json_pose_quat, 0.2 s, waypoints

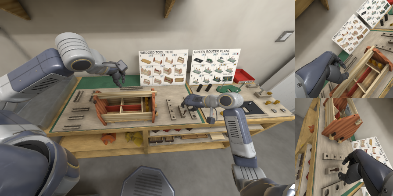R 499 -178 118, 26 -4 -96, 39 92 7, 15, tips 15 26 124, 15 69 125, 6 43 74, -10 41 66, -22 39 60. L 452 189 314, 9 -1 -100, -99 14 -9, 5, tips 15 -32 124, 16 -62 126, 6 -43 74, -10 -41 66, -21 -39 60. Base. Head 9 49. Camera 111 12 621, 65 10 -75, 15 -99 0
{"right": {"position": [0.499, -0.178, 0.118], "rotation": [0.134, 0.200, 0.971, 0.009], "gripper": 0.015, "thumb": [0.015, 0.026, 0.124], "index": [0.015, 0.069, 0.125], "middle": [0.006, 0.043, 0.074], "ring": [-0.010, 0.041, 0.066], "little": [-0.022, 0.039, 0.060]}, "left": {"position": [0.452, 0.189, 0.314], "rotation": [0.029, -0.657, 0.753, -0.033], "gripper": 0.005, "thumb": [0.015, -0.032, 0.124], "index": [0.016, -0.062, 0.126], "middle": [0.006, -0.043, 0.074], "ring": [-0.010, -0.041, 0.066], "little": [-0.021, -0.039, 0.060]}, "base": [0.000, 0.000, 0.000], "head": [0.151, 0.850]}

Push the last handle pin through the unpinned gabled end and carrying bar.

{"right": {"position": [0.499, -0.178, 0.104], "index": [0.015, 0.068, 0.125], "ring": [-0.010, 0.041, 0.065], "little": [-0.021, 0.039, 0.060]}, "left": {"gripper": 0.006, "index": [0.015, -0.061, 0.125], "middle": [0.006, -0.044, 0.074], "ring": [-0.010, -0.040, 0.065], "little": [-0.021, -0.039, 0.059]}}
